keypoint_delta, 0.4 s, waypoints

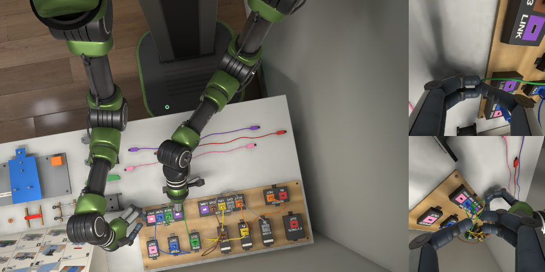R -179 1291 -154, 57 78 25, 22 -44 87, 13, tips 0 -15 129, 12 15 131, -12 15 131. L -89 1385 -88, -10 96 -26, 17 -24 -96, 0, tips 0 6 130, 12 -3 131, -12 -2 130. Base. Camera 1401, 0 100 8, 100 0 0

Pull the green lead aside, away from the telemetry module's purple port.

R501500500498501497500497504t500500500i500500500m500500500 L507500505499500498499500498t500489492i500508495m500507496 B500501500
